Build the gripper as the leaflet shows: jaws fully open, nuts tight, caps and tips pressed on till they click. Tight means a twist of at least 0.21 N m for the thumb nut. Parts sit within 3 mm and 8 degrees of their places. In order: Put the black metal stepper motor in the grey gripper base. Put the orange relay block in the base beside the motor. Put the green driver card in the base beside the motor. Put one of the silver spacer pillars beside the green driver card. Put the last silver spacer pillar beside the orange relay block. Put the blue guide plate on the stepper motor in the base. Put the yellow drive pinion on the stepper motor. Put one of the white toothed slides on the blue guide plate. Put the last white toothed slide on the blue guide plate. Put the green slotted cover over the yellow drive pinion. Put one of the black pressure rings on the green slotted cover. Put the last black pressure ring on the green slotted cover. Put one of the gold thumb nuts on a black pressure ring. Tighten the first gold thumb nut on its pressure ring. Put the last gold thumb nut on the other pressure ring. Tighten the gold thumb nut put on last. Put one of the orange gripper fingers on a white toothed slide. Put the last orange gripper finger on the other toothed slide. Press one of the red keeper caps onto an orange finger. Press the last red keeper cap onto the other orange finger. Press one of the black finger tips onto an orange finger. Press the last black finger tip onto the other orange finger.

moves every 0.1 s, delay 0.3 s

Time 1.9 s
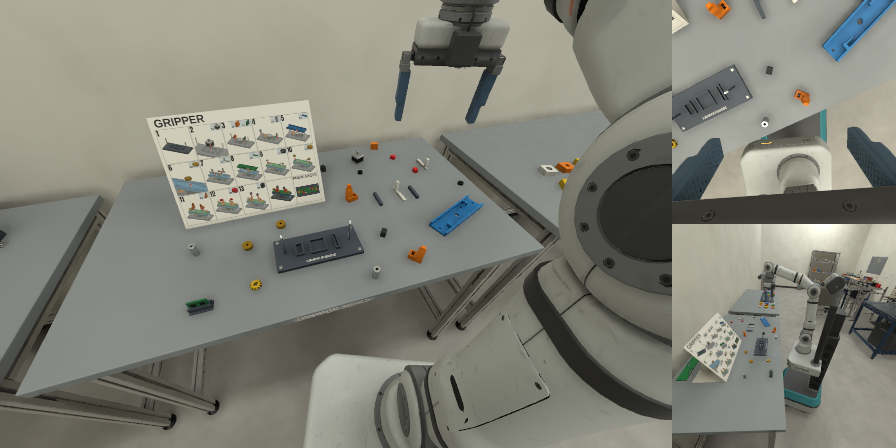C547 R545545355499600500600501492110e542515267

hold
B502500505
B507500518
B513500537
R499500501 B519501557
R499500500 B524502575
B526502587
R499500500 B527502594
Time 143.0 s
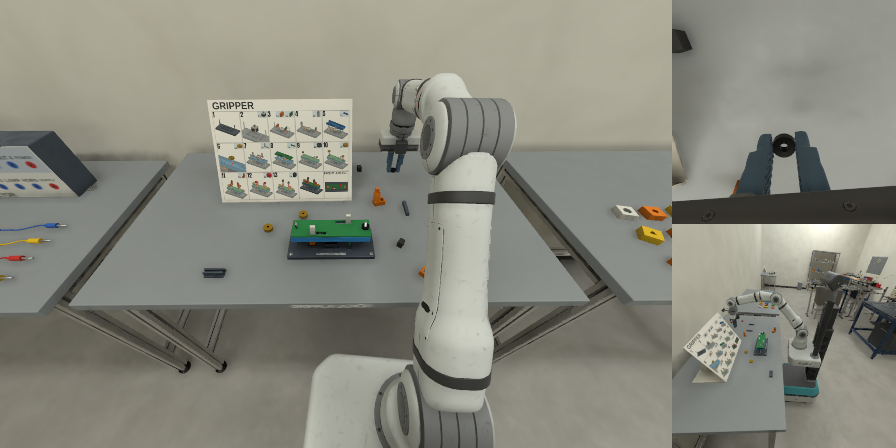C547 R548615416499600501600500501019e544536324

R468492455
R466493456
R463493459
R460492462
R457492466
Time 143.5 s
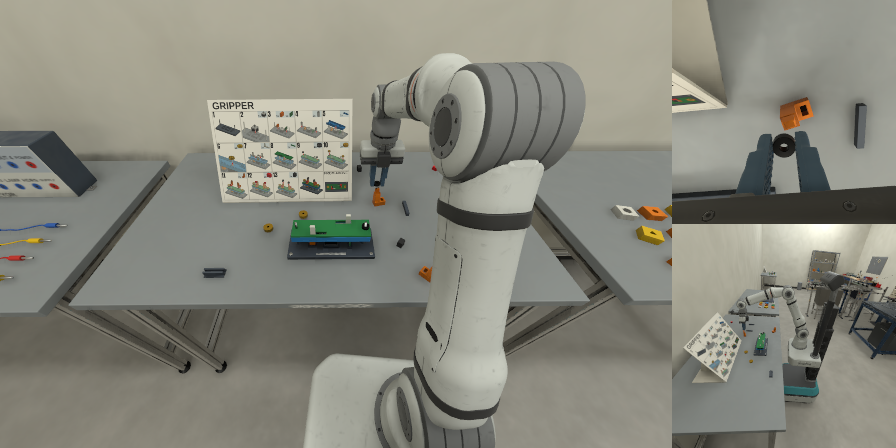C547 R530611392500600501600500501019e538523303

R454493469
R452493471
R452493473
R453493473500501500500
R454493474
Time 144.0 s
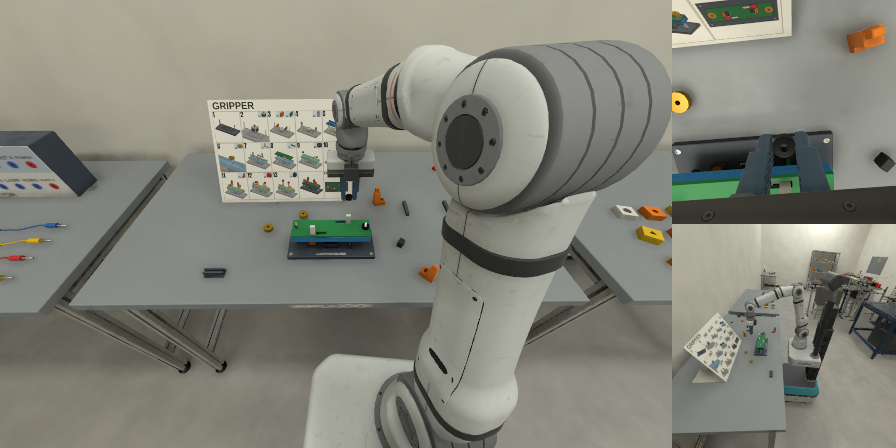C547 R504607372500600500600500501019e533519289

R458495476
R463497480
R471501485
R480506489
R489508494
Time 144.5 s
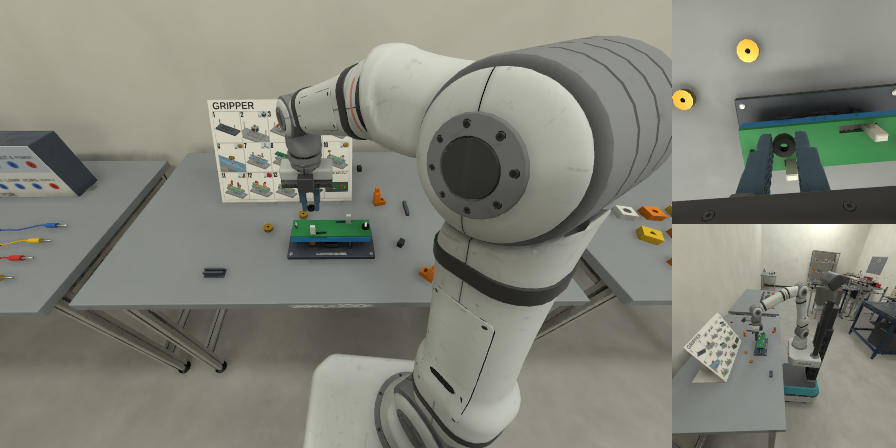C547 R484604361500600501600500500019e529518284

R495504498
hold
R500500500
hold
R500501499
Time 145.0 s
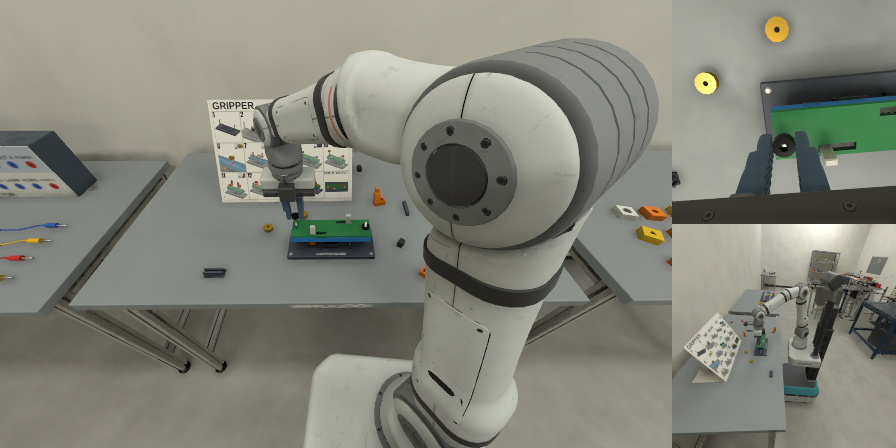C547 R478607358500600500600500500019e527518284

R500502497
R500503495499500501500
R500503494
R500503496
R500503498
R500503500
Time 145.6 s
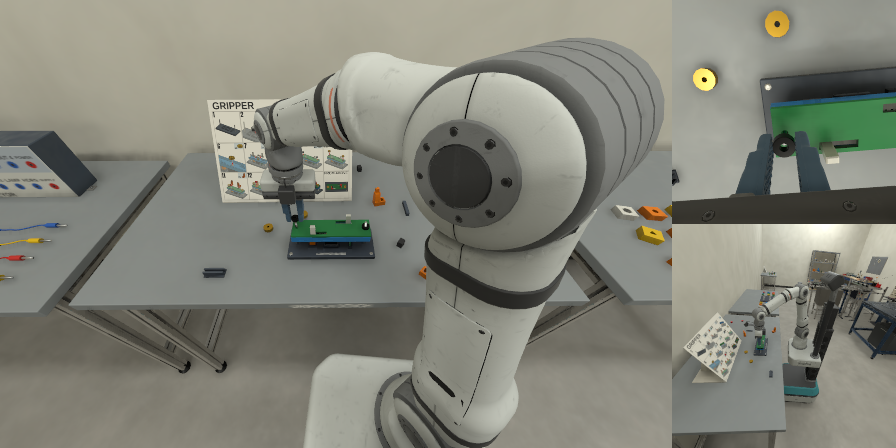C547 R478608356499600499600501500019e528518284

R500503500
R500507500
R501513500
R500514500
R500509500
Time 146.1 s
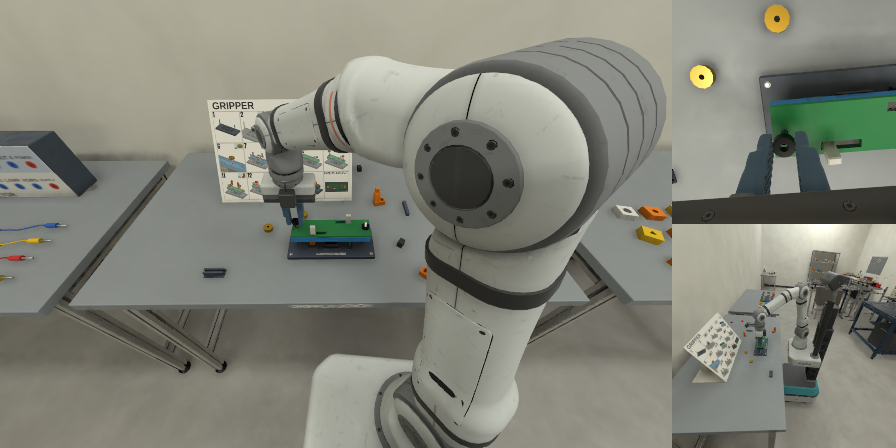C547 R478610355499600499600501500019e527518284

hold
R500506500
hold
R500500499
hold
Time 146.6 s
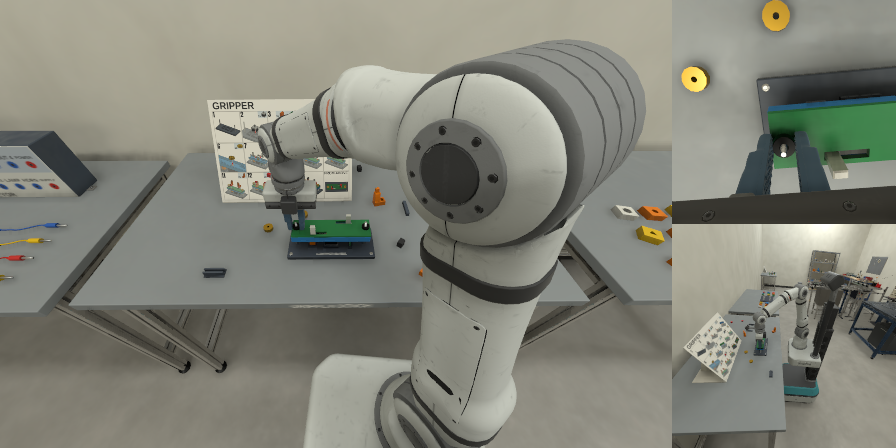C547 R478614355499600499600501500019e527519285

R500500500500500500510
R500500500500500500509
hold
hold
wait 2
R500494502
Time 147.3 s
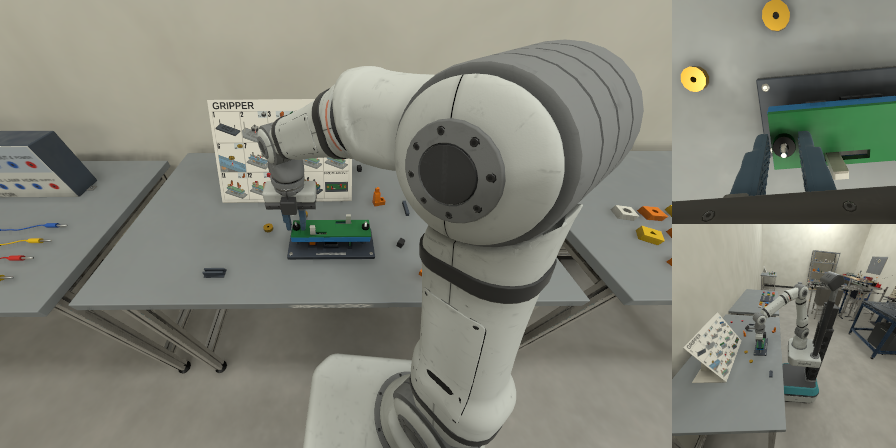C547 R478614355499600499600501500027e527519285

R500482505
R500481515500492500521
R500493529500479500500
R499508539500469500500
R499517540500464500500
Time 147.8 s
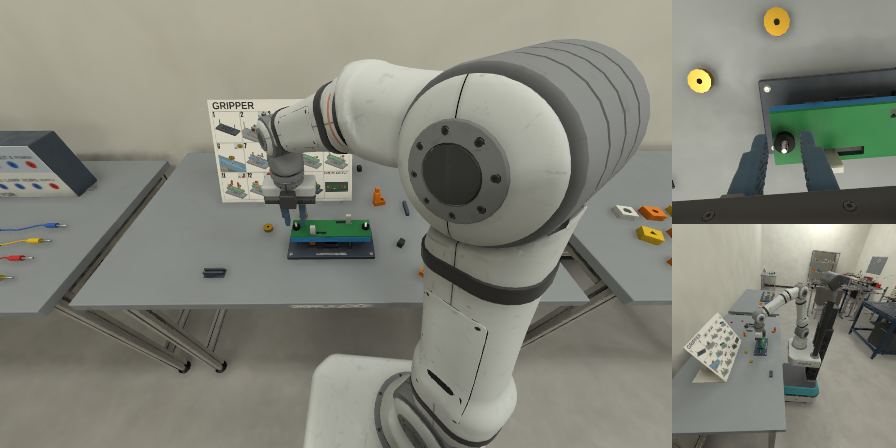C547 R478609358499600500600501504028e527519286

R500520535501464500500
R500522533501466500500
R500522527501472500500
R500521519501480500500
R500515511501488500500
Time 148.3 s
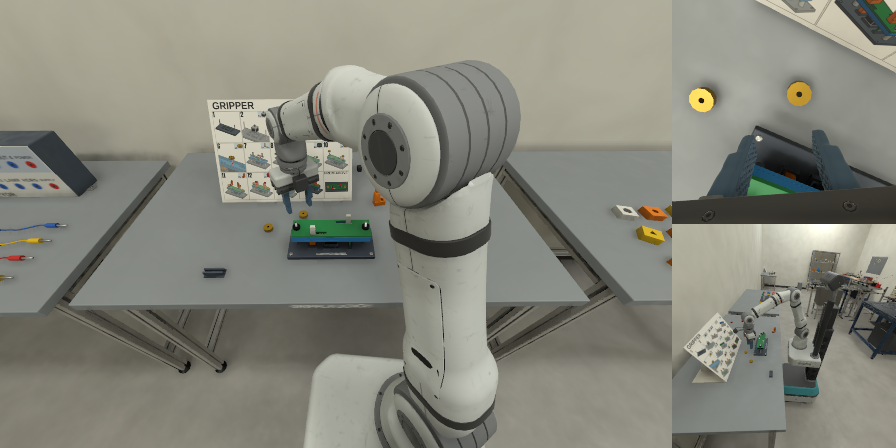C547 R478617378499600500579501561049e520525302

R500507504
hold
hold
R500499500500500500500
R500503500
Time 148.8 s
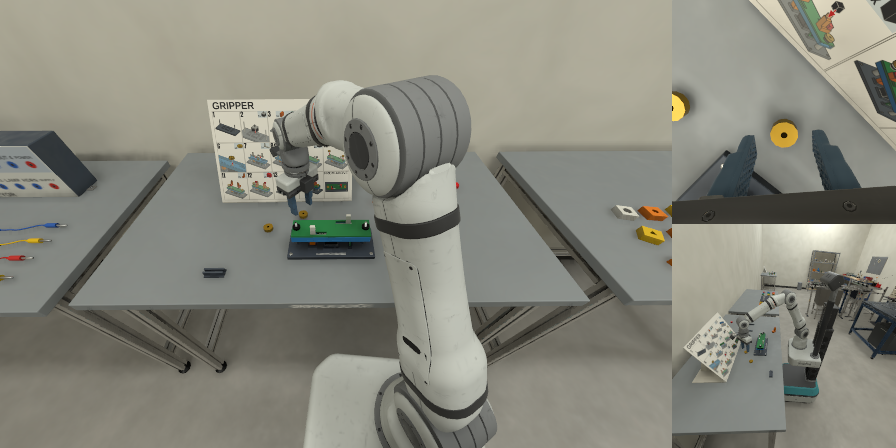C547 R478623383499600500565500576049e518528307

R501510499500499500500
R501515499
R501516499
R500513500
R500509500
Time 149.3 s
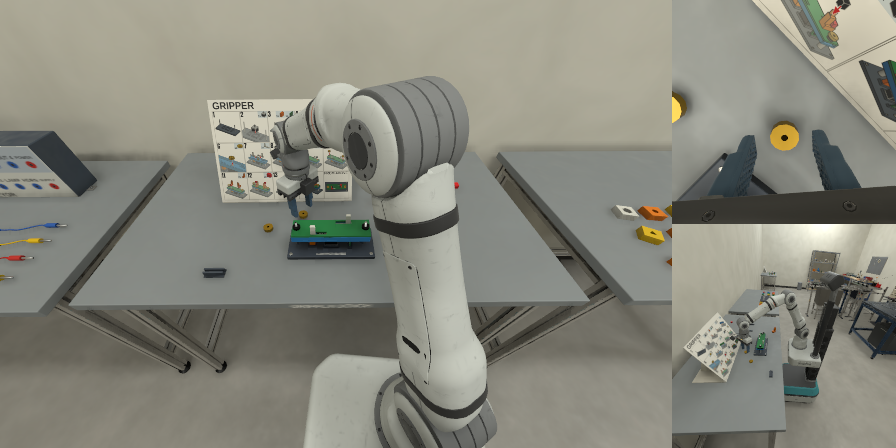C547 R478627383499600500564500576049e518529308

R500505500500500500466
hold
hold
hold
hold
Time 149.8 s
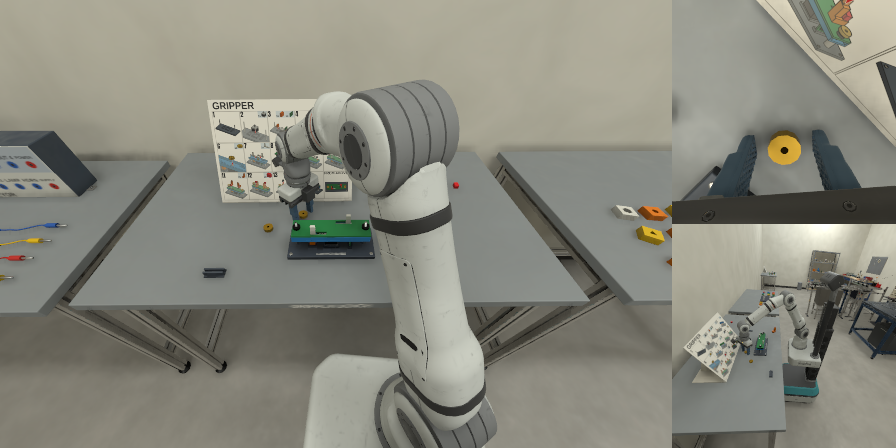C547 R478631383499600500564500576048e517530309

hold
hold
hold
R500494500
R500485500
R502474498500499500500
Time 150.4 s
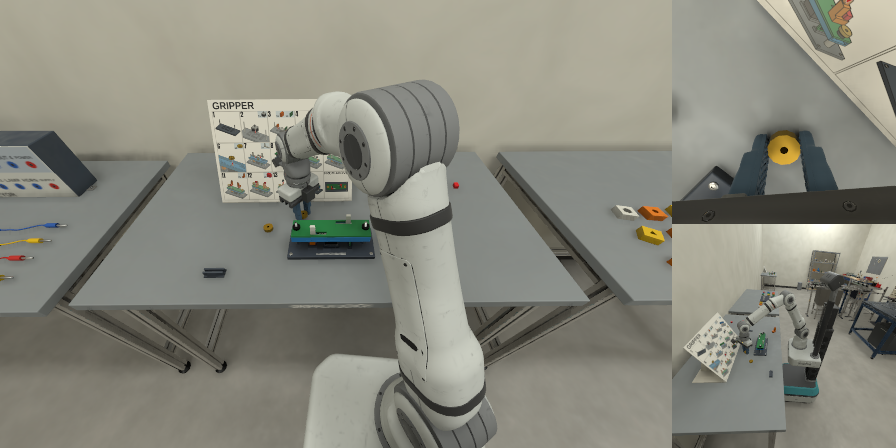C547 R478631383499600500564500576026e517530309

R504465497500497500500
R510461493500489500500
R519462486500477500500
R526469481500469500500
R530478478500466499500
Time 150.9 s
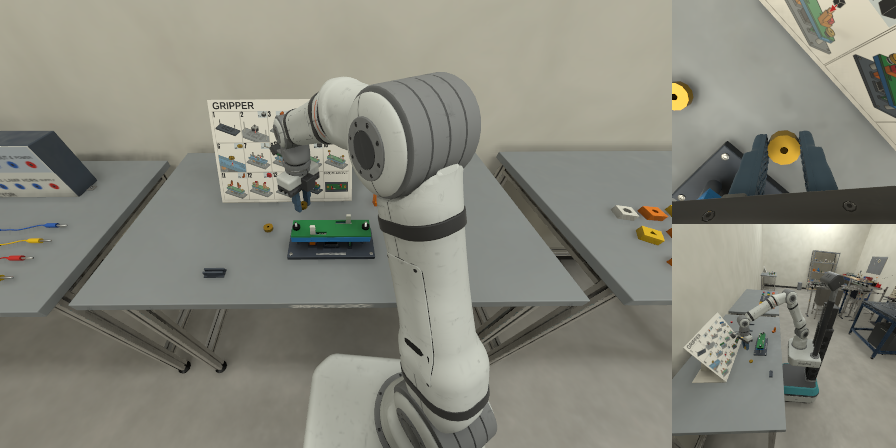C547 R480617381499600500559500581026e521526304

R532485477500466499500
R533488476499466499500
R533489476499466499500
R532490477500466500500
R532490477500467500500
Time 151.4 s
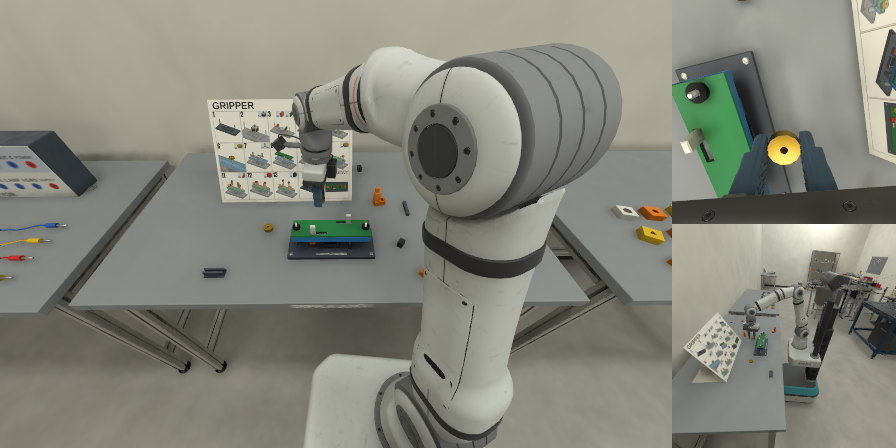C547 R496606370499600500502500600026e531519288

R533491476500467500500
R532495477499469499500
R529500479499474499500
R521507485500481500500
R512513491500489500500
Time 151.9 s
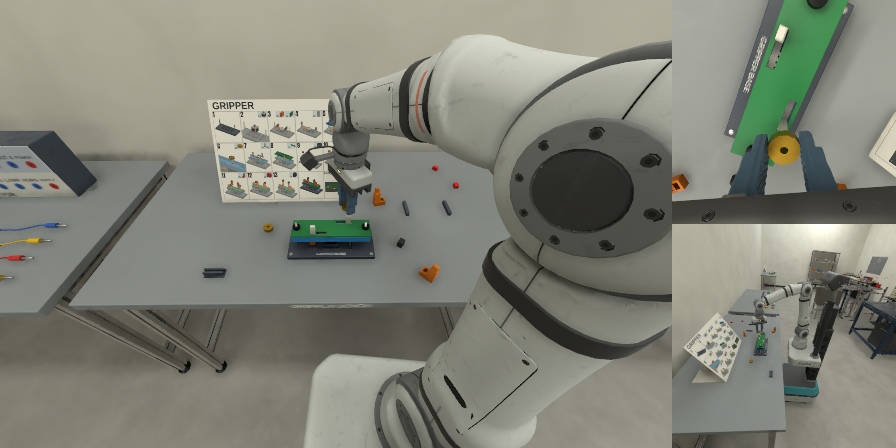C547 R513601357499600500444499583026e539515272

R505512496500495500500
R501507500
hold
hold
R500499500
